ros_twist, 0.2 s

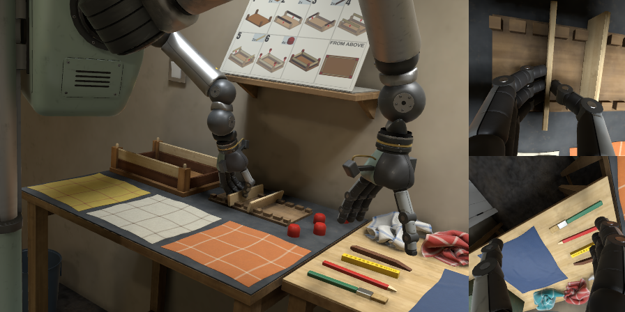R 508 -381 167, 0 0 -100, 0 100 0, 126, tips 0 -75 145, 23 74 147, 0 74 147, -23 74 147. L 566 212 37, 40 5 -92, 42 -90 13, 2, tips 0 12 144, 23 -9 147, 0 -8 146, -23 -8 146. Base. Camera -138 -969 480, 48 85 -24, 88 -47 9

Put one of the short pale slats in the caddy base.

right_twist: {linear: {x: 0.000, y: 0.000, z: 0.000}, angular: {x: 0.00, y: 0.00, z: 0.00}}
right_gripper: {position: 0.126}
right_thumb: {thumb_x: 0.000, thumb_y: 0.000, thumb_z: 0.000}
right_index: {index_x: 0.000, index_y: 0.000, index_z: 0.000}
right_middle: {middle_x: 0.000, middle_y: 0.000, middle_z: 0.000}
right_ring: {ring_x: 0.000, ring_y: 0.000, ring_z: 0.000}
left_twist: {linear: {x: 0.000, y: 0.000, z: 0.000}, angular: {x: 0.00, y: 0.00, z: 0.00}}
left_gripper: {position: 0.000}
left_thumb: {thumb_x: 0.000, thumb_y: 0.000, thumb_z: 0.000}
left_index: {index_x: 0.000, index_y: 0.000, index_z: 0.000}
left_middle: {middle_x: 0.000, middle_y: 0.000, middle_z: 0.000}
left_ring: {ring_x: 0.000, ring_y: 0.007, ring_z: -0.001}
cmd_vel: {linear: {x: 0.000, y: 0.000}, angular: {z: 0.00}}
